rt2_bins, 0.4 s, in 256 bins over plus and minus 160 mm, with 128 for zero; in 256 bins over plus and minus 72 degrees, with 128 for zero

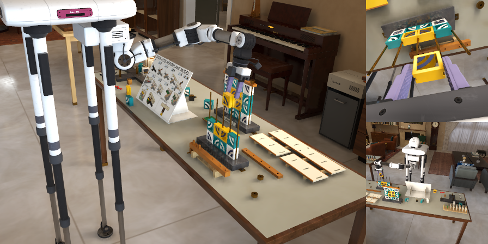R 552 -468 306, -20 1 -98, -1 -100 0, 53. Base. Camera -382 -1690 883, 45 79 -43, 87 -49 2

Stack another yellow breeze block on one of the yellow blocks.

0 128 128 121 128 128 128 155 128 128 128
